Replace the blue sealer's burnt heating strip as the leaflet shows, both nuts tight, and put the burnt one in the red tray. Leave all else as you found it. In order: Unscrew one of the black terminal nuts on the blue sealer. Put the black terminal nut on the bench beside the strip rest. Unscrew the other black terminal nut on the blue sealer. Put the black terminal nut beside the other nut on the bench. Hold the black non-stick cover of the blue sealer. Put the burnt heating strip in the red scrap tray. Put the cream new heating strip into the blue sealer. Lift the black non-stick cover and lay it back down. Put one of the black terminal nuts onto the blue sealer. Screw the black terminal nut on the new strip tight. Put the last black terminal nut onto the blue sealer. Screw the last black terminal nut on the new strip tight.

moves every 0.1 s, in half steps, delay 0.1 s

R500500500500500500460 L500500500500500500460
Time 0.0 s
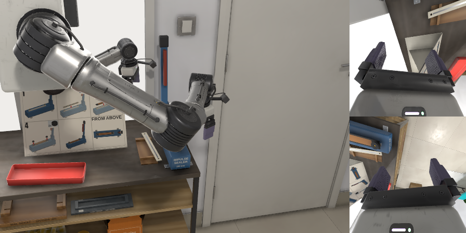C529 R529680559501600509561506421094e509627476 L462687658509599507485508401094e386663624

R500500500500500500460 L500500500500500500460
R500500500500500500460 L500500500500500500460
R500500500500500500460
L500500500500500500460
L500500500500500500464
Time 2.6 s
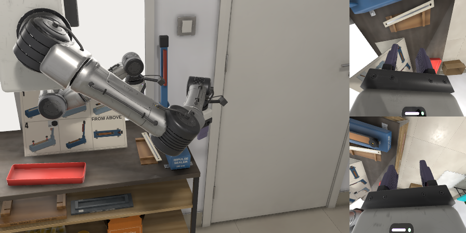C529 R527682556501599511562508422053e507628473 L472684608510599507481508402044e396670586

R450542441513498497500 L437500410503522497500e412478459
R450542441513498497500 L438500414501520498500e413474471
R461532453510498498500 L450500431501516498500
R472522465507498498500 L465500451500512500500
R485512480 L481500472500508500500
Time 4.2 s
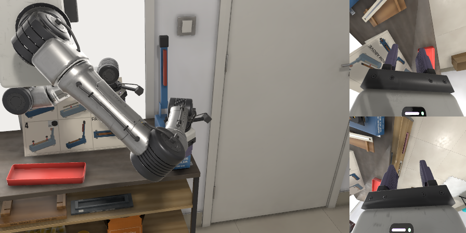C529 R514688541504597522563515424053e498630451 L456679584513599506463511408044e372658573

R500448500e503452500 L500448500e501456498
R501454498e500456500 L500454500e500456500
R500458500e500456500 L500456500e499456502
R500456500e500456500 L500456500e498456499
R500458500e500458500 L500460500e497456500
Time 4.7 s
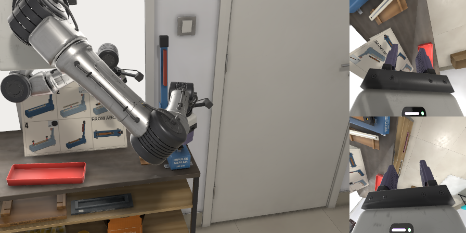C529 R514674541504597522563515424053e498618451 L456666584513599506463511408044e373647573

R500468500e497462503 L500468500e493456502
R500484500e497476503 Le495470503
hold
hold
hold
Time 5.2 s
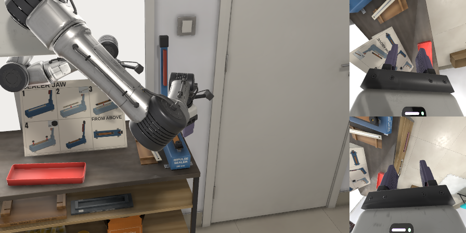C529 R514668541504597522564515424053e498610451 L456660584513599506463511408044e372638573

hold
L500498500
B502500503
B507500511
B513500521
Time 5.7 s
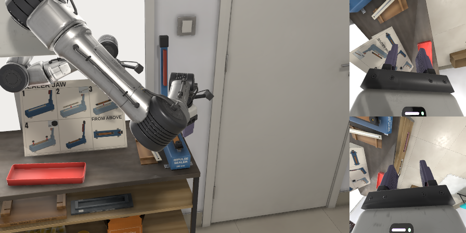C529 R514668541504597522564515425053e498610451 L456660585513599506463511408044e372638573

B520500530
B526500539
B532499547
B537497555
B542495562
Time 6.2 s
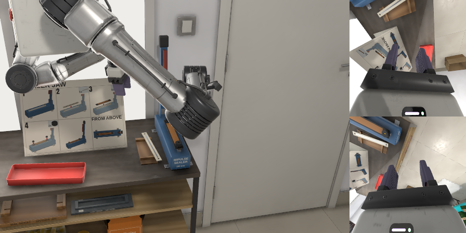C529 R525668558501597523573515434053e518610465 L461660594512599508476511404044e379638571

B548493569
B552490574
B555486578
B557482581
B559478584
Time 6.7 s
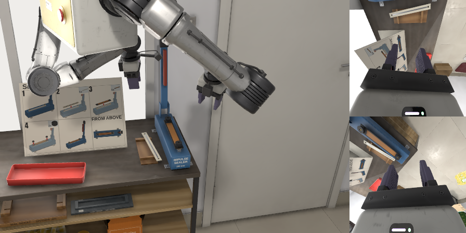C529 R542668591495597522588515455053e557610498 L471660609510599511501511401044e396638566

B559474585
B557470586
B554468585
B551466582
B546464579
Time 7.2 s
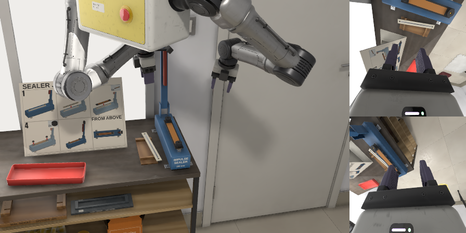C529 R555668625489597519598515484053e598610542 L482660621506599513532511406044e423638559

B541463575
B536464570
B530466564
B525469557
L498500499500500500500 B521473550
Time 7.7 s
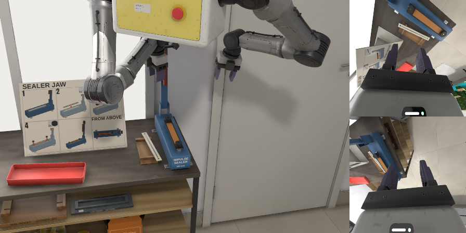C529 R560668649484597516598515509053e622610581 L490660626503599515555511417044e450638551

L499500502 B516477542
B511481533
B508487523
B505492514
hold
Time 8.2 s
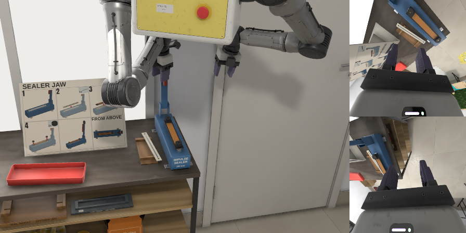C529 R559668658482597514597515521053e631610601 L494660626501599515565511424044e464638547

hold
hold
hold
hold
hold
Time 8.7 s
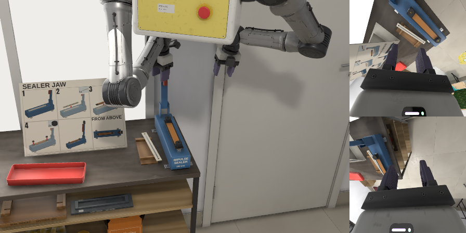C529 R559668658482597514596515522053e631610602 L494660626501599515565511425044e465638547

hold
R500504497502500501500 L506498505503512500500
R499508494503498503500 L513494513507528498500
R499514492506498505500 L522490520511548496500
R499518489508498506500 L530488524515566497500e439516546
R500524484509498508500 L535486521520580498500e422514558
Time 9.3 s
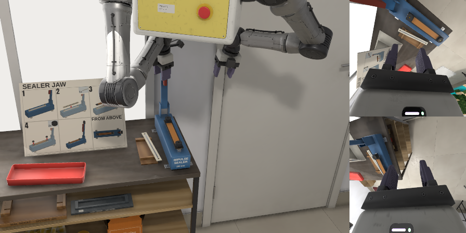C529 R559669657480597516596516523053e632611601 L496659629505598519550514414044e461640550

R500524484511496506500 L536484516523588498500e417510564
R501524483512496507500 L535486511523592500500e420506567
R503524484512498507500 L536488506526592503500e422500571
R501524483511500506500 L532490498526592506500e424494572
R501524483511500506500 L529494493526590509500e428490573
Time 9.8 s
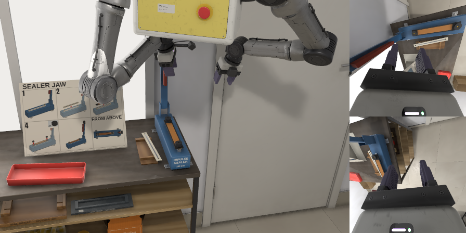C529 R559676653473593524594520527053e635614593 L505655633523593527477532408044e441642566

R503522484511500506500 L526500487526590509500e432486574
R504522483510500503500 L524504483527590511500e438482573
R503522484510500503500 L520510478527590514500e445478574
R501522483510500503500 L516516477527590514500e452476575
R501520483512502502500 L512522476526590516500
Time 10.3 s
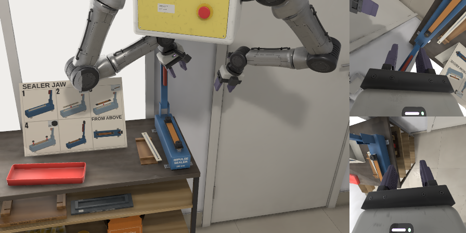C529 R560681648470589533593521529053e636617586 L512655629535590525417543464044e425638585

R500520482512502502500 L509528476526590519500
R498520480510502500500 L506534477526588519500
R497520482510502500500 L502540478523588519500
R494520482511504499500 L495544483522588520500
R495520481510504498500 L492548488522586523500
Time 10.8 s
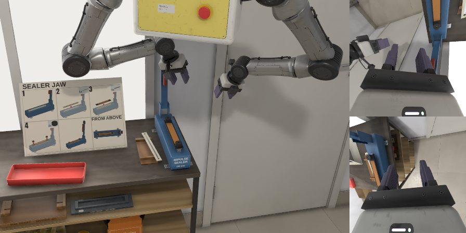C529 R560687644469585542594519530053e635620578 L514663623537591517415527545044e417632602

R494520479510504498500 L486552491520584524500e498478566
R492520478509502495500 L483556496517584524500e504476565
R488522477508504493500 L475556505515584525500
R489520476508504493500 L471556510513582526500
R488522470508504491500 L465556515509580528500
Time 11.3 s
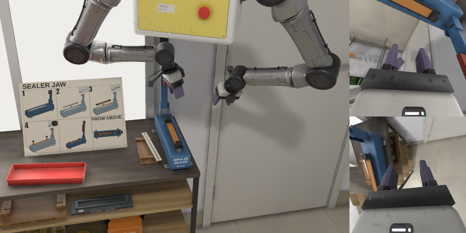C529 R558692638474583550595513528053e632626570 L510677621526596508468501595044e417627619

R488522467509504489500 L460556521506576528500
R486520466506504489500 L456550526503570525500
R490518468504502488500 L455542527500564523500
R493514477503502490500 L463528524498548519500
R495510483 L473518517500532513500
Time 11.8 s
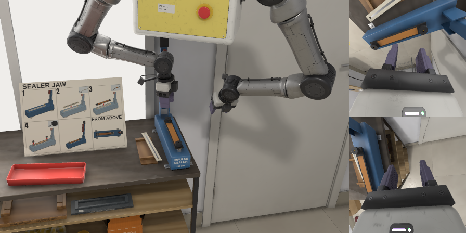C529 R555697630483581556597503526053e626631562 L500691627506600501534497594044e419621631

R498504490 L487508507499516507500
R498500496501500498500
R500500500
hold
hold
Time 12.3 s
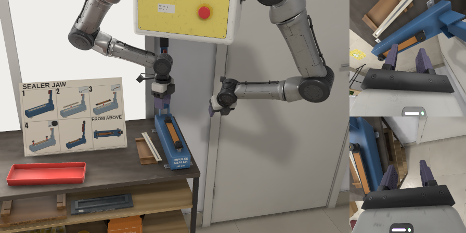C529 R554699628485581557597500525053e625632560 L496693629500600500548500588044e420619634

hold
hold
L507506511500496500500
L514514521500492500500
L524528537500488500500
L526546544500486500500
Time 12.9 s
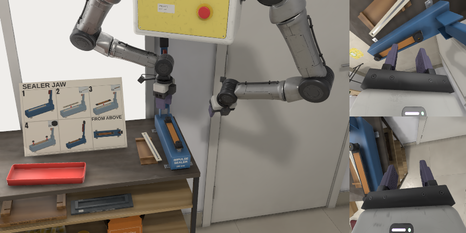C529 R554699628486581557597500525053e625632560 L498695632500600500544500590044e421620634

L524566540501488498500
L515578525500492500500
L507572511500496500500
L502554504
L499536502
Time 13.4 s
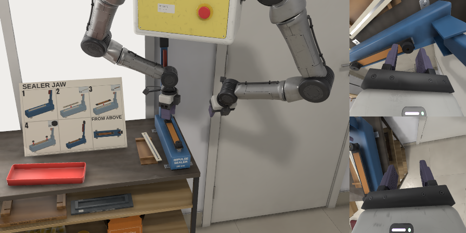C529 R554699628486581557597500525053e625632560 L503712639500600500537500593044e431626633

L499526502
L500514500
Le503498505
L500500500
hold
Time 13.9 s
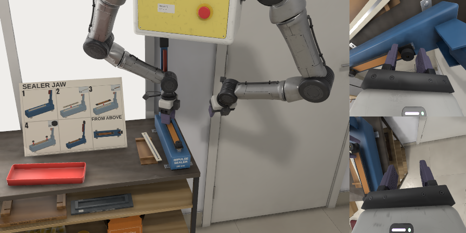C529 R554699628485581557597500525053e625632560 L502717640500600500537500593044e433627632

L500500500500498500472
hold
L500500500500500500500
hold
hold
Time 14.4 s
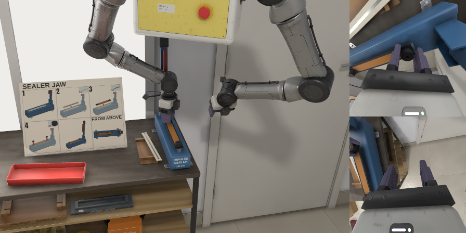C529 R554699628485581557597500525053e625632560 L502717639500600500537500593028e433627633

hold
L502500501500492500500
L502500501500452500500
L502500501500408500500
L502500501500384500500
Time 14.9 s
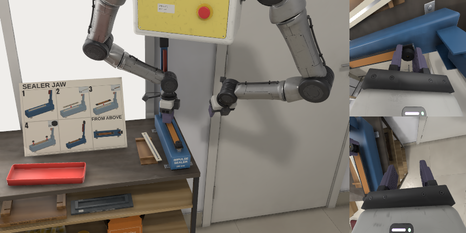C529 R554699628485581557597500525053e625632560 L502717639500600500516500599026e433628631

L502500501500380500500
L502500501500380500500
L502500501500380500500e503524446
L502500501500380500500
L502500501500380500500
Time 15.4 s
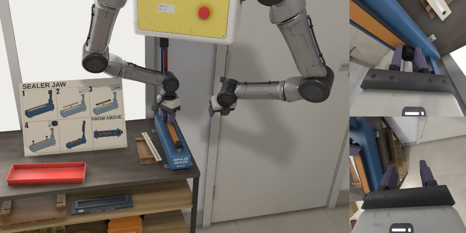C529 R554699628485581557597500525053e625632560 L502717640500600500420500561026e432635616

L502500501500382500500
L502500501500382500500
L502500501500380500500e526522436
L504500501500380500500
L504500501500380500500
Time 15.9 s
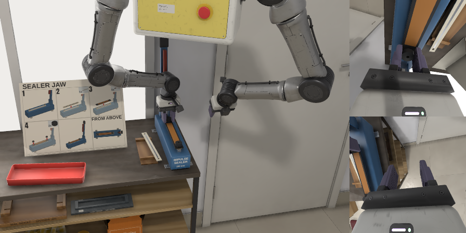C529 R554699628485581557597500525053e625632560 L502717640500600500409500459026e437641600

L504500501500380500500e546516434
L504500501500380500500
L503500503500380500500
L503500503500382500500e565506439
L503500503500382500500
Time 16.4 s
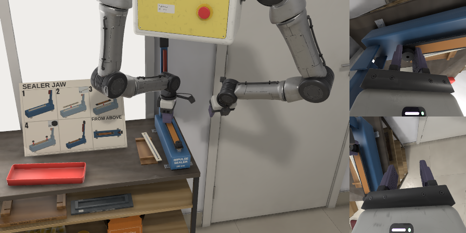C529 R554699628485581557597500525053e625632560 L502717639500600500493500400026e450645582

L503500503500380500500e574500450
L503500503500388500500
L503500503500428500500
L503500503500472500500
hold
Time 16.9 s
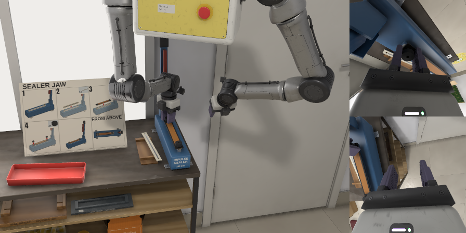C529 R554699628485581557597500525053e625632560 L502717639500600500571500430026e467645570

hold
L503500503500502500510
hold
hold
hold
L501500498500508500500
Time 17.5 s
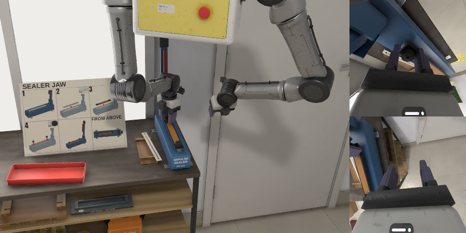C529 R554699628485581557597500525053e625632560 L502717640500600500571500430036e467645570

L500500500500548500500e488500506
L500500500501592498500
L502500501501616498500
L499500502500620500500
L499498502500620500500e425498560
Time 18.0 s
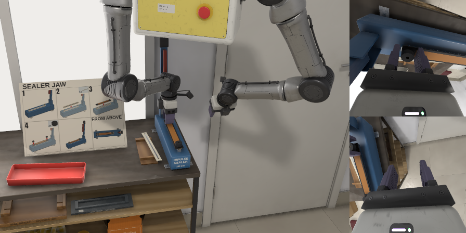C529 R554699628485581557597500525053e625632560 L502717640500600501514500401036e460645574

L500500500500618500500
L498500499500618500500
L500500500500620500500e445488568
L500498500498620499500
L499498502497620500500
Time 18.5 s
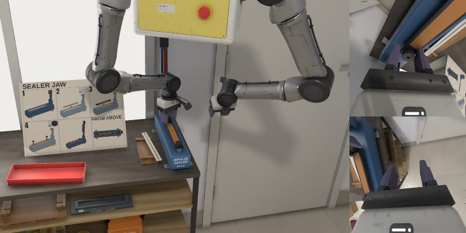C529 R554699628485581557597500525053e625632560 L502717640500600501419500441036e443644590

L500500500500618500500
L500500500500618500500e469478570
L500500500500620500500
L500498503500620500500
L500500500498618499500
